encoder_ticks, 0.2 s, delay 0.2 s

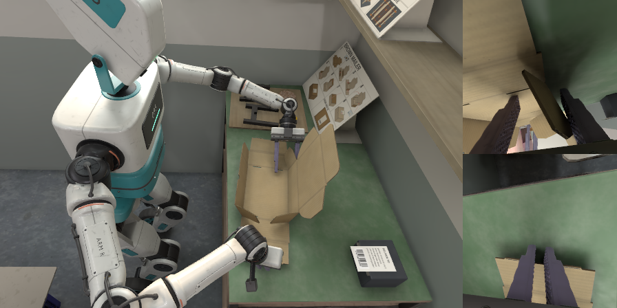R joints 78 65 -86 105 -99 66 -37, 505 -297 23, 27 16 -95, -95 24 -22, 14. L joints 66 28 -72 47 -52 70 -96, 598 83 23, 1 -83 -55, 99 -7 11, 62. Torso joints 304. Base. Camera 372 -629 897, 1 66 -75, 100 6 6
2939,2789,1064,3240,919,2804,1627,14,2801,2366,1232,2587,1455,2843,958,62,304,0,0,2048

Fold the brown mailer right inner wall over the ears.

2840,2803,1148,3072,1296,2719,1304,27,2790,2369,1224,2597,1440,2826,948,62,303,0,0,2048
